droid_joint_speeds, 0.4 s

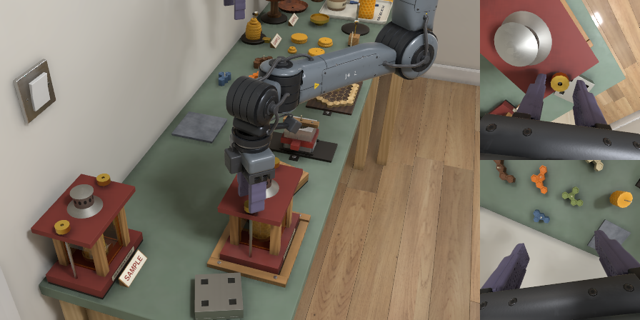R joints -35 -1 9 136 24 -102 -31, 218 -326 268, 0 0 -100, 0 100 0, 94. L joints -4 2 11 99 25 -96 -31, 391 364 186, 0 0 -100, -9 100 0, 40. Torso joints 788. Base. Camera 639 1112 869, -23 -76 -60, -96 29 0

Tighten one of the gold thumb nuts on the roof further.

[0.00, 0.00, 0.00, 0.00, 0.00, 0.00, 0.00, 0.00, 0.01, -0.05, 0.04, -0.10, -0.02, 0.11, -0.03, 0.85, 0.000, 0.000, 0.000, 0.000]
